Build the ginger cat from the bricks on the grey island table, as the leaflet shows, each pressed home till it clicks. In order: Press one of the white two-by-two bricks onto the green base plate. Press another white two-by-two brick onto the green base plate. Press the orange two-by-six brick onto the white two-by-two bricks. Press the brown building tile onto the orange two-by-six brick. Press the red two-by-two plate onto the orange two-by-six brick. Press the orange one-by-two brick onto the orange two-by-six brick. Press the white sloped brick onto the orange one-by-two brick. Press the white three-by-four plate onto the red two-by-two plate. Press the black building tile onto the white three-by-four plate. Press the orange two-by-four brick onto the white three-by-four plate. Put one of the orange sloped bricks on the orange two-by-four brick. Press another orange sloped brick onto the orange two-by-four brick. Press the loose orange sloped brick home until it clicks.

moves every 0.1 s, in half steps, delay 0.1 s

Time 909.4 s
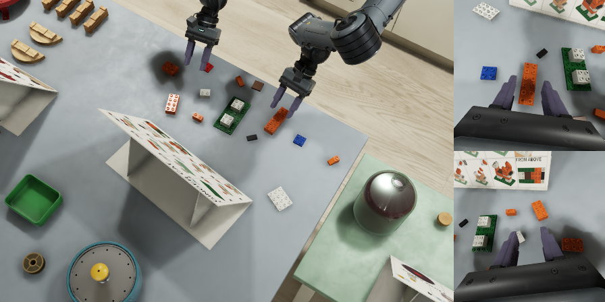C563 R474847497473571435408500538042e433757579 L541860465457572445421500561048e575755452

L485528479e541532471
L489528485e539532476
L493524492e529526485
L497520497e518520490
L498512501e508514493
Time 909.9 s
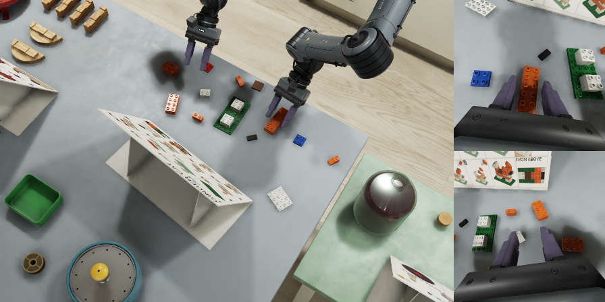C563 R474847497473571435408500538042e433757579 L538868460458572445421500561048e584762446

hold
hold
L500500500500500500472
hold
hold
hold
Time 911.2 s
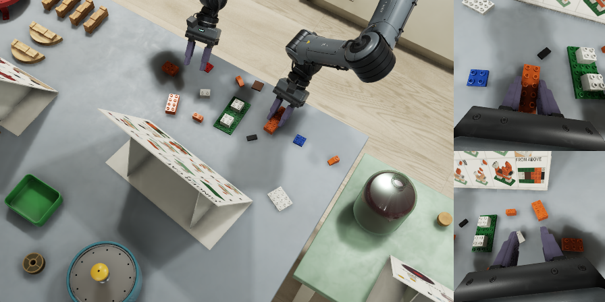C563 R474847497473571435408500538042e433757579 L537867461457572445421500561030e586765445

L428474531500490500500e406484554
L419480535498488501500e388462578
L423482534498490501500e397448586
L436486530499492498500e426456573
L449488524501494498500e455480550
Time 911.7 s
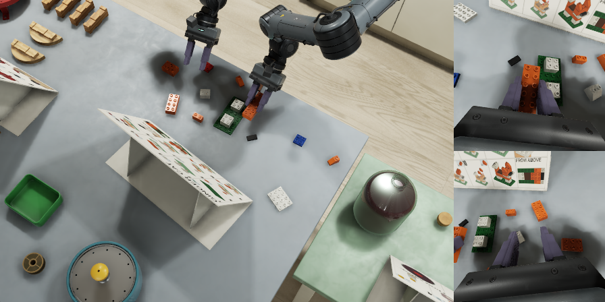C563 R474847497473571435408500539042e433757579 L518860469462572442416499554030e563758461

L458488519500496500500
L469494514500496500500
L484498509
L494498502
L498500501
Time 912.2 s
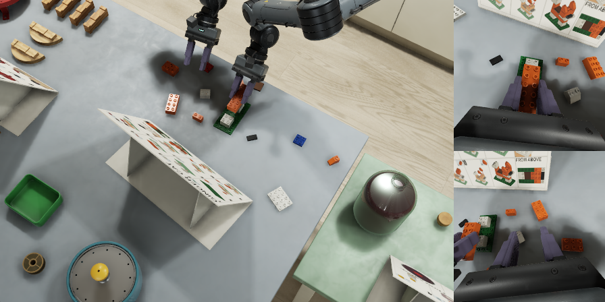C563 R474847497473571435408500538042e433757579 L508858474465572440414500551030e556756469

hold
hold
hold
L491500486
L483502472
L481504466
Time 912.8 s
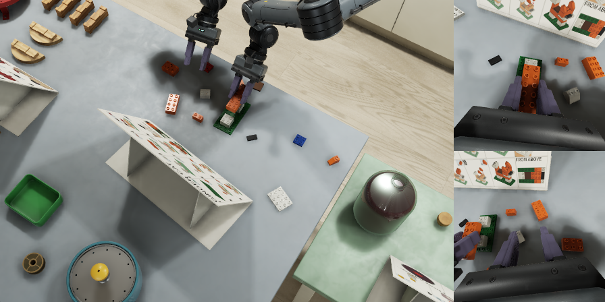C563 R474847497473571435408500538042e433757579 L507858473465572440414500551030e556756469

L483506472
L488510481501502502500
L494512487
L498510494
L500510500
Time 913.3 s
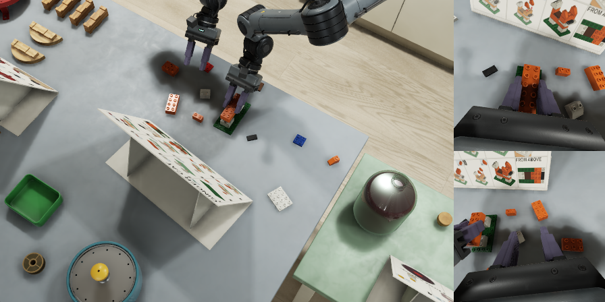C563 R474847497473571435408500538042e433757579 L503860466464572441414500551030e559757466

L501510502
L500508500e503514495
L502510499e507522489
L504514501501498498500e508524491
L506518500e505520496
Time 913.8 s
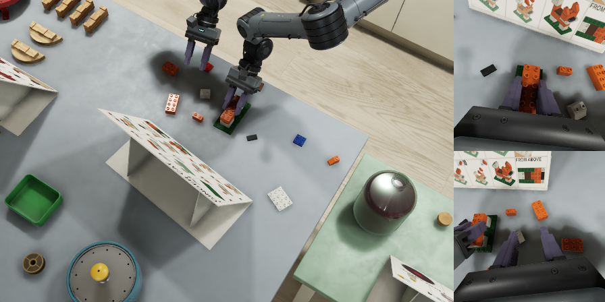C563 R474847497473571435408500538042e433757579 L503862466464572440414500551030e559760465

L507522502503498497500e501516498
L507522502
hold
hold
L504508501501500498500
L500500500500500500511
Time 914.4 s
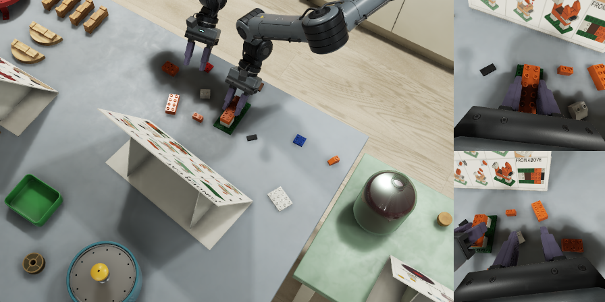C563 R474847497473571435408500538042e433757579 L503863466464572440414500551030e560762464

hold
hold
hold
hold
L500498500
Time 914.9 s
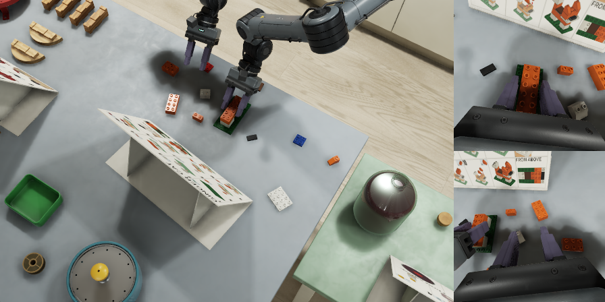C563 R474847497473571435408500538042e433757579 L503863466464572440414500551041e560762464

hold
L500490500
L500484500
Re500524519
Re495544533 L500498500
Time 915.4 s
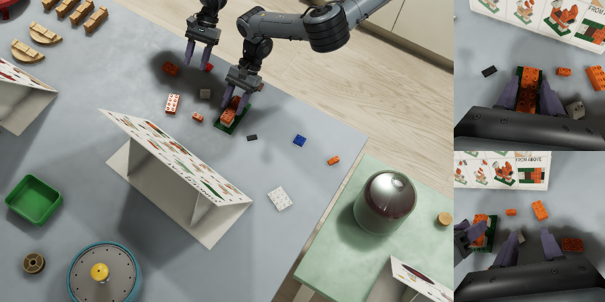C563 R474847497473571435408500538042e433757579 L503860466464572440414500551041e560760464

Re496548535
Re499544532
Re501542529
Re502540527
Re501538525
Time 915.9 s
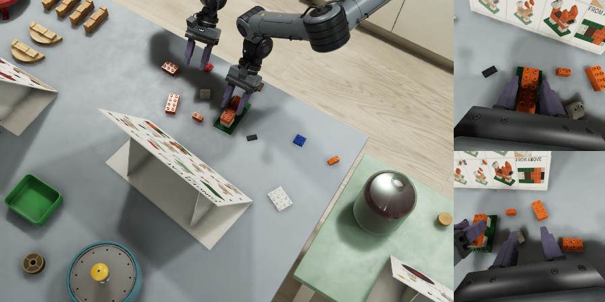C563 R474847497473571435408500539042e433769588 L503860466464572440414500551041e560760464

Re505538524
Re505536522
Re506532519
Re506532519
Re508534519
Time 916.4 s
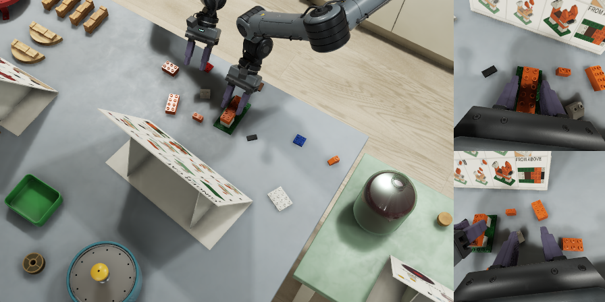C563 R474847497473571435408500538042e434779594 L503860466464572440414500551041e560760464

Re508534519
Re510532518
Re507530517
Re511534515
Re511534515
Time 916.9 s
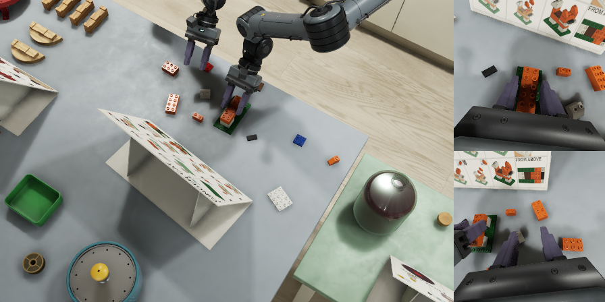C563 R474847497473571435408500538042e437788599 L503860466464572440414500551041e560760464

Re511532515
Re515536516
Re518538518
Re519540515
Re521540513
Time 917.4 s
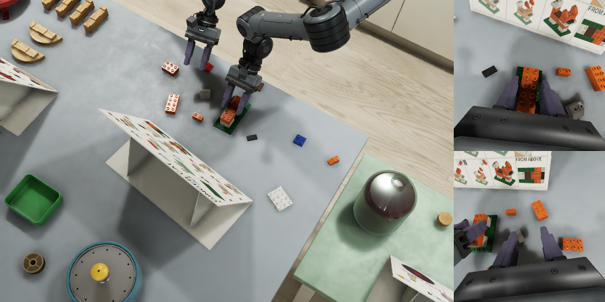C563 R474847497473571435408500538042e441798603 L503860466464572440414500551041e560760464

R515504500500500500506e527548506 L502484499
R542510502e529556487 L504454499
R570518502500502500500e537566464 L524440489500502500500
R588524500502504499500e563596451 L556446477500506500500e539426478
R601526500e591610457 L583464464498508501500e553428469
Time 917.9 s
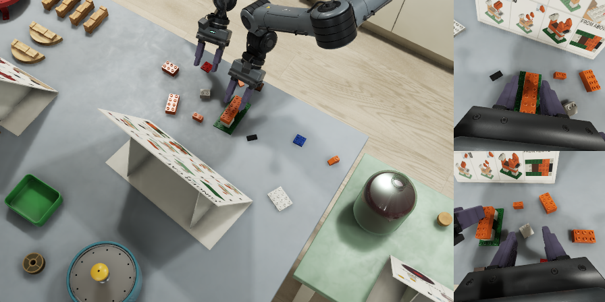C563 R485850498473571435408500539048e449813601 L507851465463572441415499552041e563754462

R603526502502504499500e586590461 L595484460498510501500e578466447
R600528505e571564457 L597498462500512500500e598490437
R595524502502504501500e559546453 L596502460500512500500e616498435
R584522501e554536458 L595502460500510500500e641514434
R572520503502502499500 L591500464500510500500e665518443
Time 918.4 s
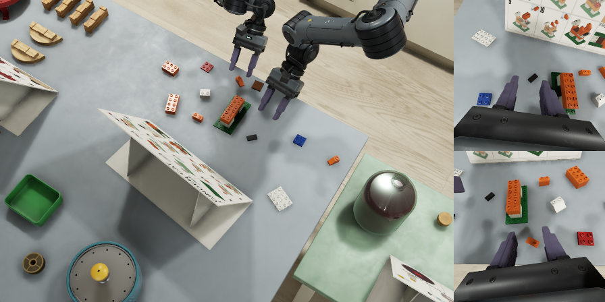C563 R512857498471572438409500542048e469834589 L533847454457571445421500561041e587744448

R559516503 L582502468500510500500e672518462
R549512502501502498500 L573502471500508500500e681526482
R534510502 L561500475498508501500e679536504
R517506501500500500500 L549498481e648540517
L533500486501504502500e606530520
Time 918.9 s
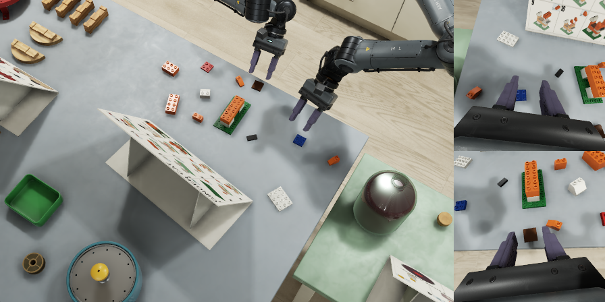C563 R526861499471573438410500543048e479840581 L554847446453571447425501566041e634751439

L513500494e554514513
L501498498e515506502
hold
hold
hold
hold
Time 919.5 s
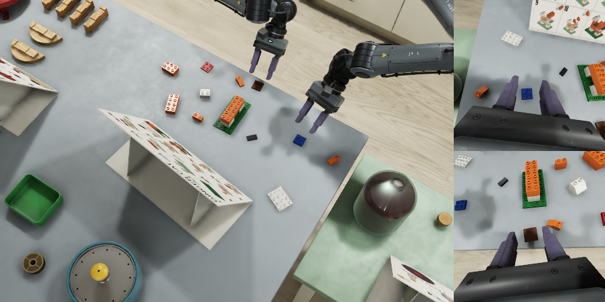C563 R526861499471573438410500543048e480840581 L557847444452571448426500568041e648755442

hold
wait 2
R495512489
R489524478
R489526476
R493526483
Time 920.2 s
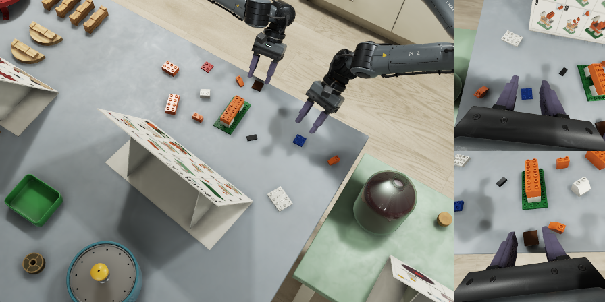C563 R525864496471573438410500543048e477838577 L557847444452571448426500568041e648755442

R497526490
R499522496e480482477
R500512500e486490488
Re496496499
hold
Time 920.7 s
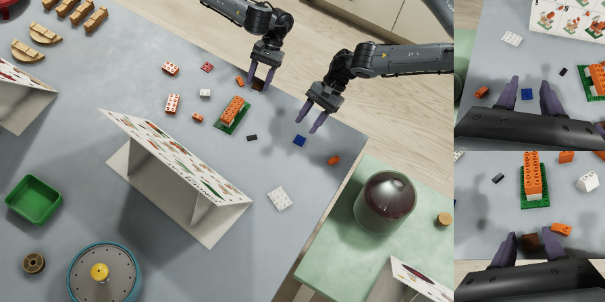C563 R524869494471573438410500543048e472834570 L557847444452571448426500568041e648755442

R500500500500500500472
hold
hold
hold
hold
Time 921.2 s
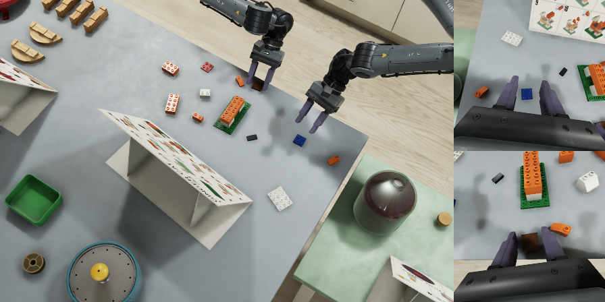C563 R524869494471573438410500543038e472833570 L557847444452571448426500568041e648755442

hold
hold
hold
R495470491500502500500
R488442481500504500500
R473432466500506500500
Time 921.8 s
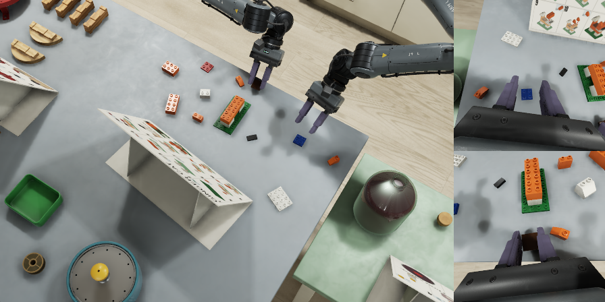C563 R523864492470573439410500544030e474835572 L557847444452571448426500568041e648755442

R458430446498508501500
R446450433498508501500
R445474429498508501500
R449488436498506501500
R459500448500504500500
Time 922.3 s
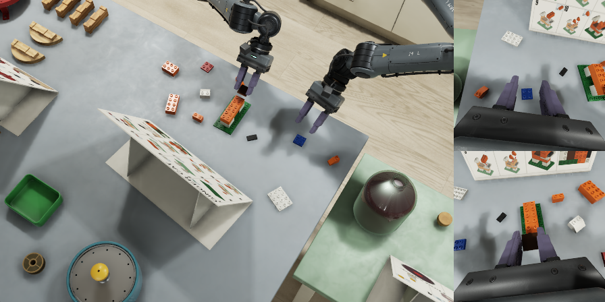C563 R510852476466573441414500550030e485841574 L557847444452571448426500568041e648755442

R473512466
R486518481
R491512492
hold
hold
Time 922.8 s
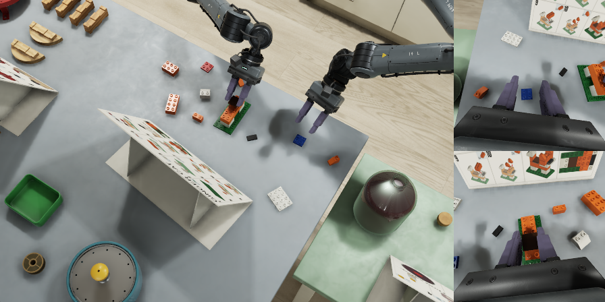C563 R505854470465573441414500551030e479837568 L557847444452571448426500568041e648755442

hold
R500500500
hold
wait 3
R502506499
R502510499
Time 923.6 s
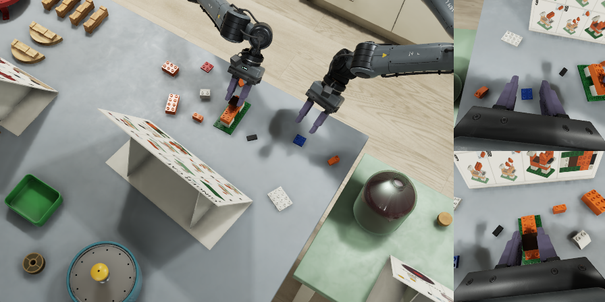C563 R505855470465573441414500551030e479837568 L557847444452571448426500568041e648755442

R500510500
R500508500
R501508502
R500506500
R500508500
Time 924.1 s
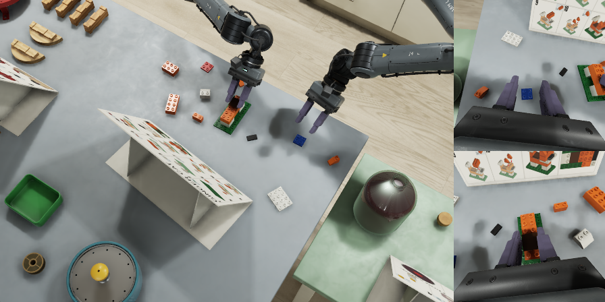C563 R505857470465573441414500551030e475835567 L557847444452571448426500568041e648755442

R501512502
R501512502
hold
hold
R502512501
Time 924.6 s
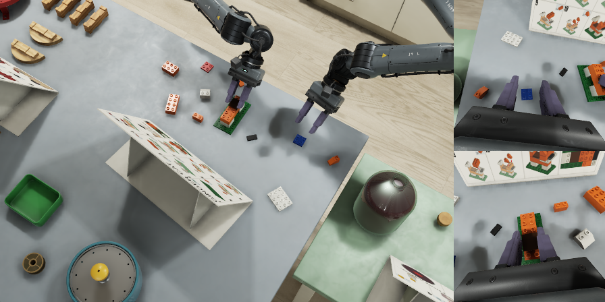C563 R505858470465573441414500551030e473833566 L557847444452571448426500568041e648755442

R503514503504500499500
R503514503
R503518503
hold
hold
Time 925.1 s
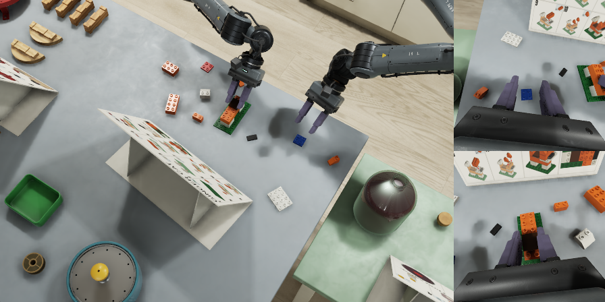C563 R505858470465573441414500551030e473833566 L557847444452571448426499568041e648755442

R501508502502500499500
R500502500500500500511
R500500500
hold
hold
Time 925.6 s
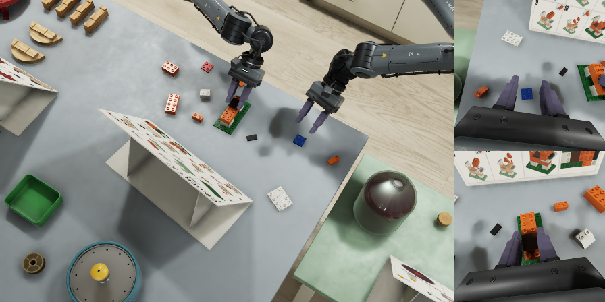C563 R505858470465573441414500551030e473833566 L557847444452571448426500568041e648755442

hold
hold
R500498500
R500490500
R500484500
R500490500 Le516520504
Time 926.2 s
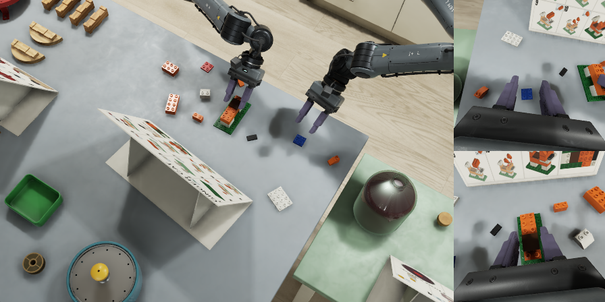C563 R505857470465573441414500551041e475834566 L557847444452571448426500568041e648755442

Le533544506
Le537550512
Le533546511
Le529544512
Le523540514
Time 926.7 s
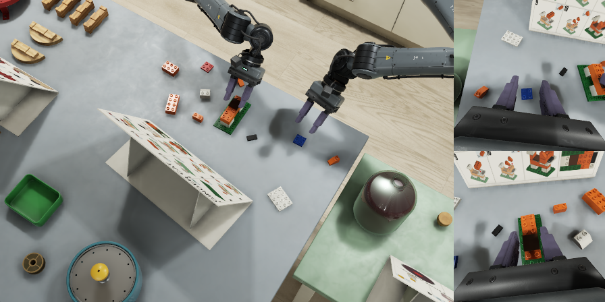C563 R505856470465573441414500551041e476835567 L557847444452571448426500568041e655765445

Le523540514
Le519538515
Le517536514
Le515536516
Le515534516
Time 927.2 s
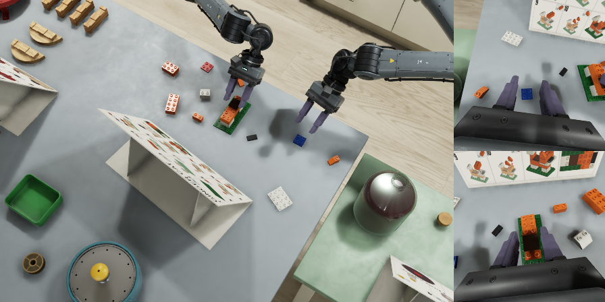C563 R505856470465573441414500551041e477836567 L557847444452571448426500568041e661776448

Le514534517
R500500500 Le511534515
Le511532515
Le510532518
Le510532518
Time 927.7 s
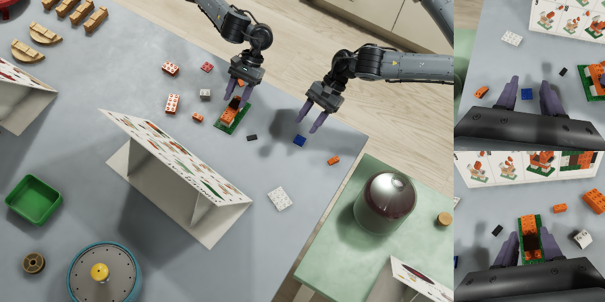C563 R505856470465573441414500551041e477836567 L557847444452571448426500568041e665785452

Le508532519
Le508534519
Le506536521
Le505536522
Le505536522
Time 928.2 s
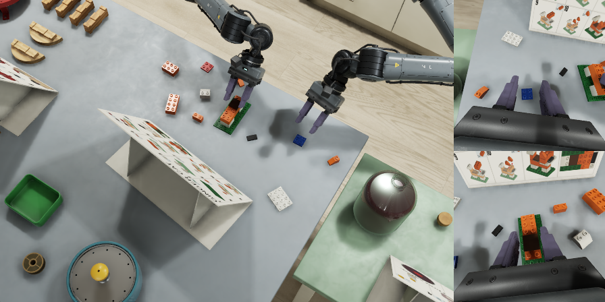C563 R505856470465573441414500551041e477835567 L557847444452571448426500568041e667795458

Le503538524
Le502540527
Le501542531
Le500546534
R494498502 L495500506500500500506e492544530
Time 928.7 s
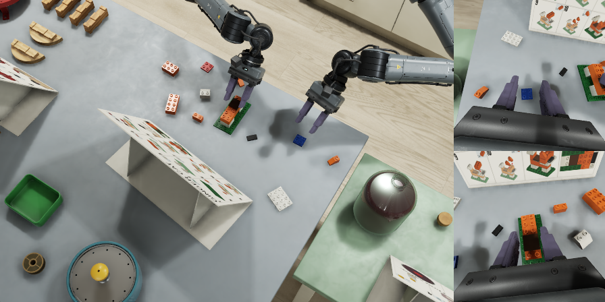C563 R505856470465573441414500551041e477835567 L557847444452571448426499568041e668806465

R472494511 L478504524498498501500e469544514
R448490520499500502500 L455508543e444556507
R423488528 L437512561498498501500e421570514
R409484532496498501500 L428514572e408568514
R406490535496498501500 L425514577499496502500e403552505
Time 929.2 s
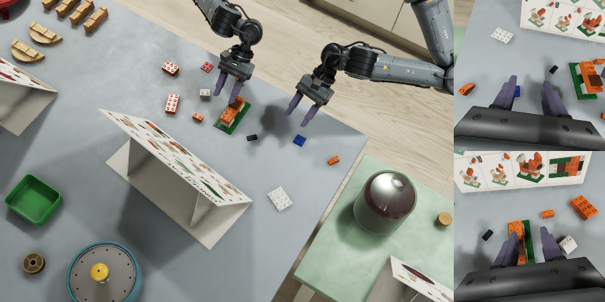C563 R495853473464572441414500551041e473835574 L548849453452570447426500567047e657821470

R404490534497500503500e414434560 L425512575e401538499
R407496533 L426512573498498501500e399530504
R408498535498498501500 L427514575498496501500e396524509
R406500535496498501500 L427514577e396522515
R406498535 L427514577499498502500e398516521
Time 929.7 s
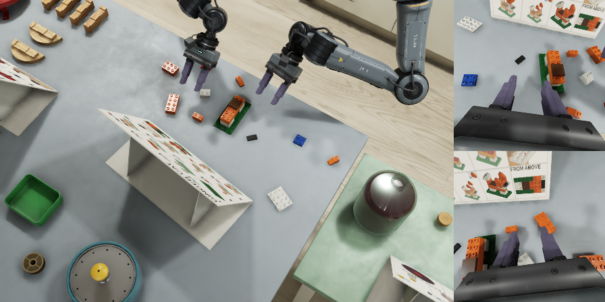C563 R468852483464570438414500550041e450815593 L528853474453568444423500564047e628831471

R412498533496498501500 L427514575e397510525
R417500530 L427514575498498501500e398504529
R427500529498500501500 L427514577498496501500
R440498523498500501500 L427514575
R453500517 L430512572501498502500
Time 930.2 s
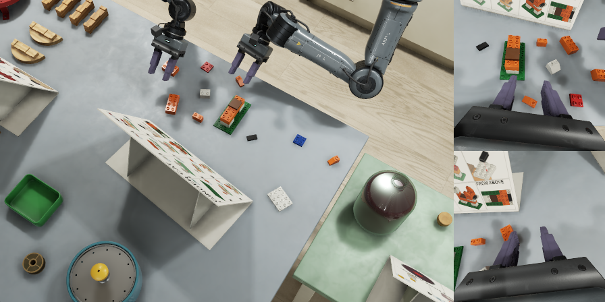C563 R445851492464568436413500550041e442797610 L507857495454567442422500562047e599833479

R466500512498500501500 L435512568499498502500
R483500507 L444510561
R494500502 L451508553500500500500
L462508539500498500500
L471506528
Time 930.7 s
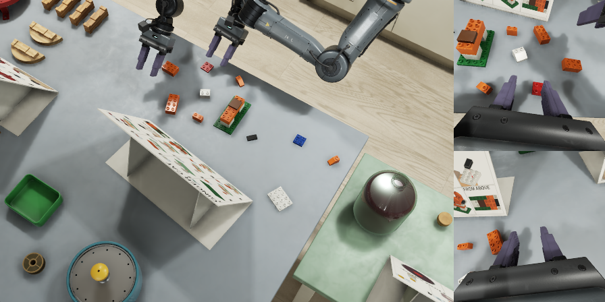C563 R437851495463567436413500550041e442792615 L489860513454566440421500561047e578829489

L486502515
L497500505
hold
hold
L493512490
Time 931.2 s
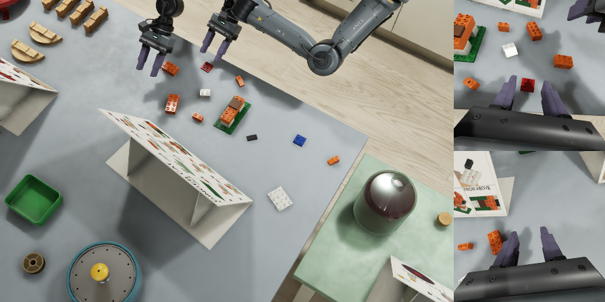C563 R437851494463567435413500550041e442792615 L486860517455566440420500560047e573827492

L485524479
L485528479
L489526485
L493524492
L497520497
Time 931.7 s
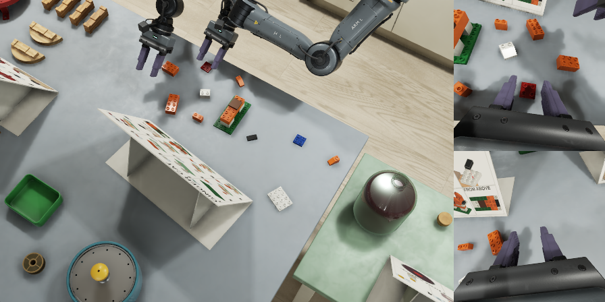C563 R437851494463567435413500550041e442792615 L483866513455565440420500560047e571823489

L500512500
hold
hold
L500500500500500500472
hold
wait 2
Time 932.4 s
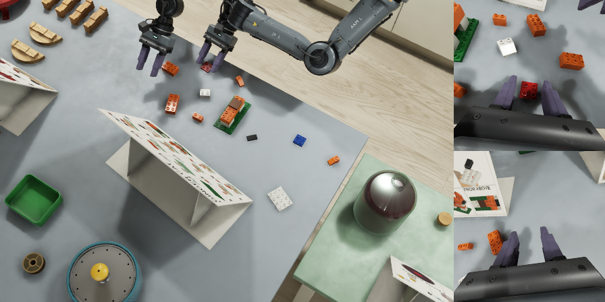C563 R437851494463567435413500550041e442792615 L482869513455565440420500560047e570822488

hold
hold
hold
hold
L506474486
L513446469500498500500
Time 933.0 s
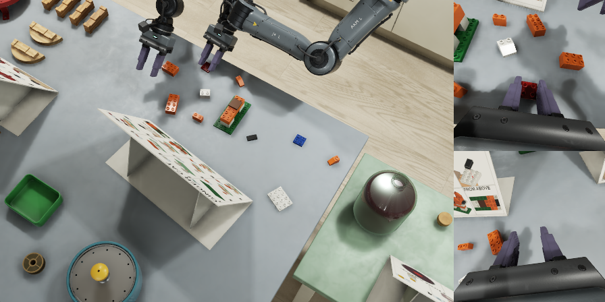C563 R437851494463567435413500550041e442792615 L482869513455565440420500560030e570822488

L525442444500496500500
L533446423500494500500
L541456408500492500500
L543470401498492501500
L543486401498494501500
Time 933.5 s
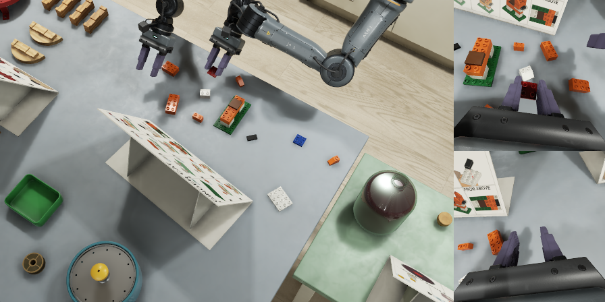C563 R437851494463567435413500550041e442792615 L488856499456566439418500558030e583829483

L542496404498494501500
L537500415500494500500
L530498428500494500500
L525500444
L519500459
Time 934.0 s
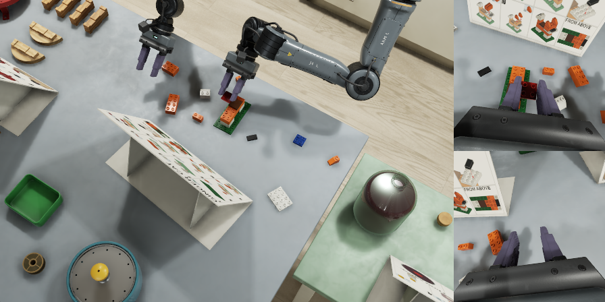C563 R437851494463567435413500550041e442792615 L500853471460566436415500552030e598828472

L510500478
L503500495500498500500
hold
hold
R500500500
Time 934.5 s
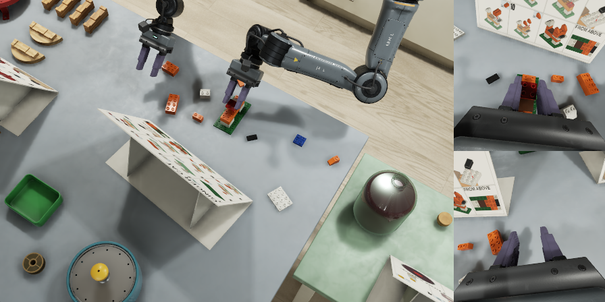C563 R437851494463567436413500550041e442792615 L503853466461565435414500551030e601827469

hold
hold
hold
hold
L492502488
L487506477
